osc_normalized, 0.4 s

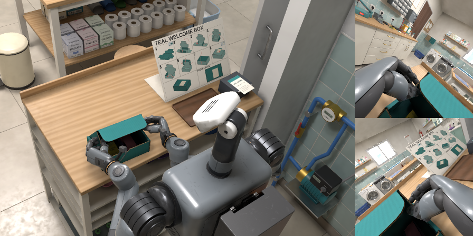R 545 -88 131, 77 53 -35, 57 -82 2, 6, tips 17 37 124, 25 60 125, 6 59 126, -13 51 121. L 549 109 136, 77 -54 -33, -57 -82 0, 6, tips 16 -38 125, 25 -61 125, 6 -60 127, -13 -51 120. Base. Camera -357 536 1357, 51 -45 -73, -57 -81 10

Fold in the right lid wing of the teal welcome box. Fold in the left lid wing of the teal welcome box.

[-0.035, -0.034, -0.074, 0.034, -0.046, 0.007, 1.00, 0.000, 0.000, 0.000, 0.000, 0.000, 0.000, 0.000, 0.000, 0.000, 0.000, 0.000, 0.000, -0.035, 0.032, -0.074, -0.026, -0.047, 0.000, 1.00, 0.000, 0.000, 0.000, 0.000, 0.000, 0.000, 0.000, 0.000, 0.000, 0.000, 0.000, 0.000, 0.000, 0.000, 0.000]
